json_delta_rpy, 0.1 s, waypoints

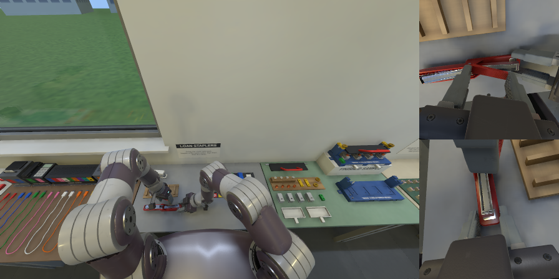R 338 166 19, 1 73 -68, 100 0 1, 33. L 354 236 90, -2 -9 -100, -27 -96 10, 56. Base. Camera 23 -1 893, 71 -2 -70, -3 -100 0

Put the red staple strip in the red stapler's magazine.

{"right": {"position": {"x": -1.2, "y": -1.6, "z": -2.1}, "rotation": {"roll": -0.3, "pitch": -0.2, "yaw": 0.1}, "grip": 0.00}, "left": {"position": {"x": -22.8, "y": -27.4, "z": -30.0}, "rotation": {"roll": -1.9, "pitch": 0.6, "yaw": 19.3}, "grip": 0.55}, "base": {"forward": -0.2, "left": 0.0, "turn_left": 0.0}}
